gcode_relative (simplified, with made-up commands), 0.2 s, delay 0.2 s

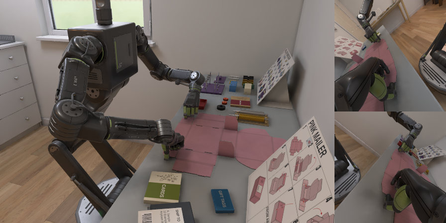R 360 -165 4, 0 13 -99, 0 99 13, 17, tips 17 23 108, 17 68 108, 6 44 74, -10 40 66, -22 39 60. L 349 167 4, -1 -13 -99, -1 99 -13, 17, tips 17 -24 108, 17 -68 108, 6 -44 75, -10 -40 66, -21 -39 60. Base. Camera 617 -973 590, -29 86 -42, 95 31 -1

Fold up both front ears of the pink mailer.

T1 G91 G1 X-0.3 Y6.9 Z13.8 A0.0 B0.0 C0.0 S2.9
T1 M100 (thumb) -0.1 1.8 -1.2
T2 G91 G1 X-0.5 Y-6.6 Z13.8 A0.0 B0.0 C0.0 S2.1
